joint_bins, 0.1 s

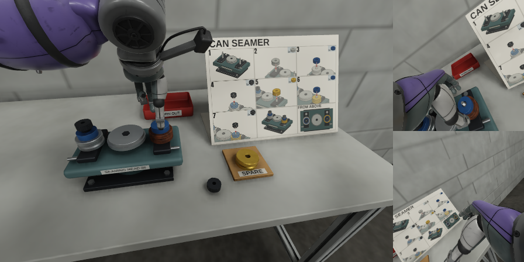R joints 52 69 23 121 -94 74 -106, 495 -300 228, 33 76 -56, 91 -42 -4, 96, tips 15 -12 123, 21 106 124, 4 106 125, -13 107 122. L joints 154 51 -100 121 76 -99 99, 505 203 143, -1 0 -100, -83 -55 0, 62, tips 15 -9 124, 24 -87 126, 7 -85 126, -10 -40 66. Torso joints 296. Base. Camera 204 25 343, 78 23 -59, 28 -96 0

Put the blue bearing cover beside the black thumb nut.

128 128 128 128 128 128 128 255 128 128 128 128 128 128 128 128 128 128 128 128 126 128 125 130 125 130 131 115 128 125 128 128 130 128 128 131 128 128 128 128 128 128 128 128
